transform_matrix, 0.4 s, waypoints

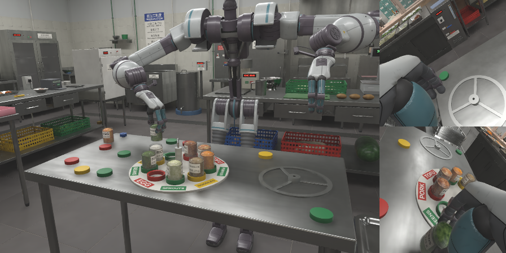R 554 -208 112, 0 0 -100, 48 88 0, 45, tips 22 24 153, 31 89 155, 6 88 155. L 578 440 247, 1 0 -100, -100 -1 -1, 75, tips 21 -10 153, 30 -106 155, 6 -106 155. Base. Camera 1666 423 445, -89 -37 -25, -38 92 -3
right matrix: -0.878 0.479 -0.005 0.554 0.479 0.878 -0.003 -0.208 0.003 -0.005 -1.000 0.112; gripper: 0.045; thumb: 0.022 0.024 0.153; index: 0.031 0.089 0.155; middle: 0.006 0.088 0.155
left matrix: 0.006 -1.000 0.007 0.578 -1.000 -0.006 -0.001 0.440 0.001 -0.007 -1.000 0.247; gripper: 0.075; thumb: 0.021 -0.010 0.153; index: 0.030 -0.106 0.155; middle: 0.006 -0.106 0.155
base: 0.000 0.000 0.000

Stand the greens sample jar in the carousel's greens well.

right matrix: -0.670 0.742 -0.002 0.628 0.742 0.670 -0.002 -0.109 0.000 -0.003 -1.000 0.120; gripper: 0.029; thumb: 0.024 0.059 0.144; index: 0.030 0.065 0.149; middle: 0.006 0.076 0.151
left matrix: 0.006 -1.000 0.007 0.578 -1.000 -0.006 -0.002 0.440 0.002 -0.007 -1.000 0.247; gripper: 0.076
